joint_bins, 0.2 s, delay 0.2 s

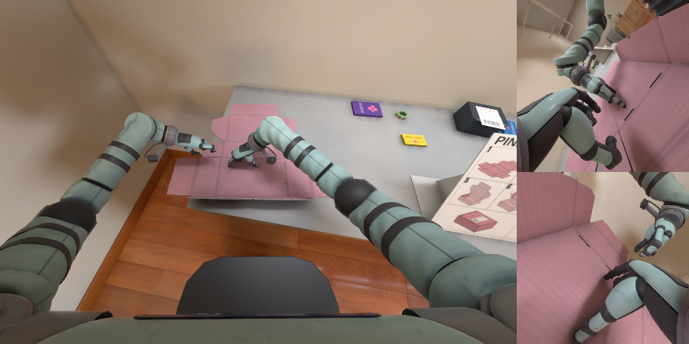R joints 53 8 -37 61 86 -81 -30, 506 57 11, 1 2 -100, 1 100 2, 62, tips 13 -12 103, 13 87 104, 5 37 63. L joints 39 39 -23 72 126 -86 -62, 525 180 57, 15 -34 -93, 7 94 -33, 29, tips 13 -11 90, 13 -68 91, 5 -37 62. Torso joints 251. Base. Head 0 52. Camera 125 1 582, 52 -1 -85, -1 -100 0

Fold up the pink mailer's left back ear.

128 128 128 129 128 128 129 149 129 129 128 128 128 128 128 128 128 134 123 130 111 127 126 116 91 128 128 128 128 128 128 128 128 128 128 128 128 128 128 128
